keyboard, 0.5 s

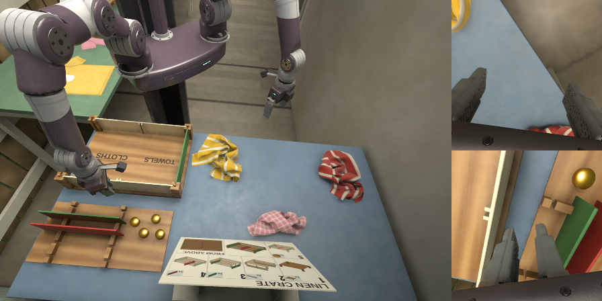R -367 709 294, 0 100 1, 40 1 -92, 24. L 248 621 634, 0 100 0, 75 0 66, 94. Base. Camera 1644, 5 83 55, 100 -6 0

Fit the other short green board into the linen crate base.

R> a63 s49 e17
